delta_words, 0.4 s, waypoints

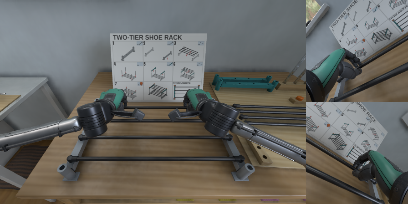R 140 350 373, 0 90 44, 0 -44 90, 8, tips 15 35 124, 24 58 126, 7 58 126, -10 43 56, -22 41 51. L -122 349 373, 0 90 44, 0 44 -90, 8, tips 16 -34 125, 24 -57 126, 7 -57 125, -10 -43 56, -22 -42 51. Base. Head 0 27. Camera 403, 0 66 75, 100 0 0

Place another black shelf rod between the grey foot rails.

R down 1 open 10t500494500i500506500m500506500r500500502l501499501 L right 0 tipaway 0 open 9t500505500i500493500m500494500r500501501l501501501
